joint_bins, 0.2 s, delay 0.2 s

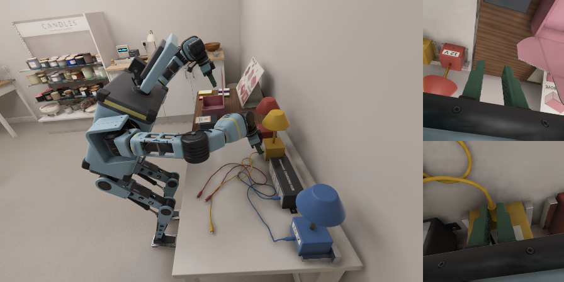R joints 126 22 -98 75 -104 72 -123, 685 -126 836, 38 -1 -93, 0 100 -1, 11. L joints 160 40 -89 109 -75 96 -111, 482 170 1102, 35 1 -93, 0 100 1, 26. Torso joints 315. Base. Camera 489 -927 1484, -4 82 -57, 100 -1 -9

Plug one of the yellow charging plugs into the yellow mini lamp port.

128 128 128 128 128 128 128 53 128 128 128 128 128 128 128 60 128 128 128 128
